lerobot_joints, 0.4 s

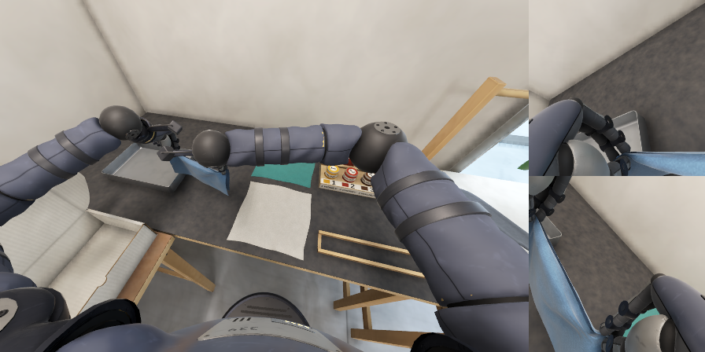R joints 88 -4 -92 93 -135 86 -90, 494 170 1023, 9 4 -100, 98 17 10, 0, tips 14 36 126, 25 49 125, 8 52 126, -10 43 56, -22 42 51. L joints 55 69 -51 113 51 -75 48, 549 355 1023, 4 4 -100, -99 -14 -4, 0, tips 16 -41 122, 23 -56 125, 6 -55 124, -10 -43 56, -22 -42 51. Torso joints 727. Base. Head 5 50. Camera 127 7 1434, 64 6 -77, 9 -100 0
{"right_j1.pos": 87.9, "right_j2.pos": -4.4, "right_j3.pos": -91.8, "right_j4.pos": 93.1, "right_j5.pos": -134.7, "right_j6.pos": 86.3, "right_j7.pos": -90.0, "right_grip.pos": 0, "right_thumb_x.pos": 14.4, "right_thumb_y.pos": 36.3, "right_thumb_z.pos": 126.2, "right_index_x.pos": 25.0, "right_index_y.pos": 49.0, "right_index_z.pos": 125.3, "right_middle_x.pos": 8.4, "right_middle_y.pos": 51.5, "right_middle_z.pos": 126.2, "right_ring_x.pos": -10.5, "right_ring_y.pos": 42.6, "right_ring_z.pos": 55.8, "right_little_x.pos": -22.0, "right_little_y.pos": 41.8, "right_little_z.pos": 51.0, "left_j1.pos": 55.4, "left_j2.pos": 68.6, "left_j3.pos": -51.1, "left_j4.pos": 113.2, "left_j5.pos": 50.7, "left_j6.pos": -74.7, "left_j7.pos": 48.3, "left_grip.pos": 0, "left_thumb_x.pos": 16.4, "left_thumb_y.pos": -41.2, "left_thumb_z.pos": 122.5, "left_index_x.pos": 22.9, "left_index_y.pos": -56.4, "left_index_z.pos": 125.0, "left_middle_x.pos": 6.2, "left_middle_y.pos": -54.8, "left_middle_z.pos": 124.4, "left_ring_x.pos": -9.9, "left_ring_y.pos": -42.9, "left_ring_z.pos": 56.2, "left_little_x.pos": -22.3, "left_little_y.pos": -42.1, "left_little_z.pos": 51.0, "t1.pos": 727.3, "forward.pos": 0.0, "left.pos": 0.0, "turn_left.pos": 0.0, "pan.pos": 4.9, "tilt.pos": 49.9}

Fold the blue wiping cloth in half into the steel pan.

{"right_j1.pos": 88.1, "right_j2.pos": -3.3, "right_j3.pos": -92.6, "right_j4.pos": 91.2, "right_j5.pos": -137.0, "right_j6.pos": 79.4, "right_j7.pos": -94.7, "right_grip.pos": 0, "right_thumb_x.pos": 17.4, "right_thumb_y.pos": 65.3, "right_thumb_z.pos": 114.9, "right_index_x.pos": 19.9, "right_index_y.pos": 37.9, "right_index_z.pos": 120.6, "right_middle_x.pos": 5.0, "right_middle_y.pos": 38.8, "right_middle_z.pos": 119.2, "right_ring_x.pos": -10.7, "right_ring_y.pos": 42.6, "right_ring_z.pos": 55.5, "right_little_x.pos": -21.6, "right_little_y.pos": 41.8, "right_little_z.pos": 51.0, "left_j1.pos": 57.9, "left_j2.pos": 61.2, "left_j3.pos": -52.3, "left_j4.pos": 108.4, "left_j5.pos": 41.2, "left_j6.pos": -83.1, "left_j7.pos": 57.2, "left_grip.pos": 0, "left_thumb_x.pos": 17.8, "left_thumb_y.pos": -56.4, "left_thumb_z.pos": 116.2, "left_index_x.pos": 21.6, "left_index_y.pos": -47.6, "left_index_z.pos": 121.8, "left_middle_x.pos": 5.6, "left_middle_y.pos": -47.2, "left_middle_z.pos": 120.9, "left_ring_x.pos": -10.2, "left_ring_y.pos": -42.5, "left_ring_z.pos": 56.3, "left_little_x.pos": -22.1, "left_little_y.pos": -42.2, "left_little_z.pos": 51.1, "t1.pos": 727.3, "forward.pos": 0.0, "left.pos": 0.0, "turn_left.pos": 0.0, "pan.pos": 5.0, "tilt.pos": 49.9}
